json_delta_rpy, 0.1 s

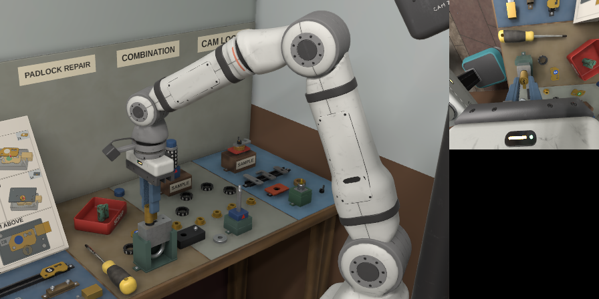R 532 77 149, 0 0 -100, 97 -25 0, 18. Base. Camera -223 938 792, 50 -76 -41, -83 -56 3

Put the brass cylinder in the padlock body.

{"arm": {"position": {"x": 0.0, "y": -0.5, "z": -1.8}, "rotation": {"roll": 0.0, "pitch": 0.0, "yaw": 0.2}, "grip": 0.00}}
